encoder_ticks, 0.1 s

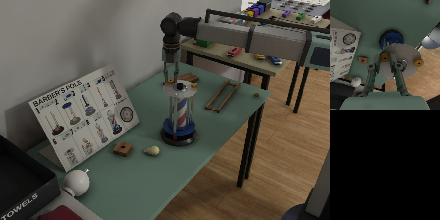R joints 73 93 162 162 0 -93 77, 278 -748 264, 0 0 -100, -50 86 0, 25. Torso joints 695. Base. Camera 1225 -81 893, -67 -49 -56, -59 80 0
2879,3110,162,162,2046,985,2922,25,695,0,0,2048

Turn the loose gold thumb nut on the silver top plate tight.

2879,3110,162,162,2046,985,2985,12,695,0,0,2048
